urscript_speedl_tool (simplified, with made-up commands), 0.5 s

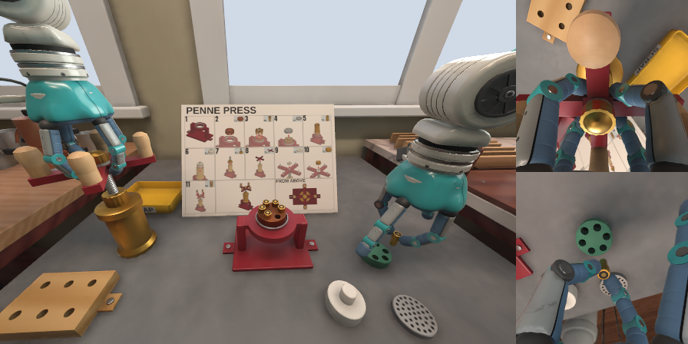R 232 224 205, 1 100 1, 42 0 -91, 9, tips 0 -11 123, 88 0 116, 0 12 123, -88 0 115. L -257 126 254, 1 100 0, -97 1 22, 29, tips 0 19 122, 23 0 122, 0 -23 122, -19 0 122. Base. Head 0 28. Camera 307, 0 47 88, 100 0 0

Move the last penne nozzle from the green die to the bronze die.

right: speedl(in_tool([-0.138, -0.084, -0.117, 0.00, 0.01, -0.15]), a=5)
right: rq_move(255)
right: set_thumb([0.000, 0.000, 0.000])
right: set_index([-0.009, 0.000, 0.004])
right: set_middle([0.000, 0.000, 0.000])
right: set_ring([0.010, 0.000, 0.006])
left: speedl(in_tool([0.000, 0.000, 0.000, 0.00, 0.00, 0.00]), a=5)
left: rq_move(227)
left: set_thumb([0.000, 0.000, 0.000])
left: set_index([0.000, 0.000, 0.000])
left: set_middle([0.000, 0.000, 0.000])
left: set_ring([0.000, 0.000, 0.000])
set_base([0.000, 0.000, 0.000])
set_head([0.00, 0.00])
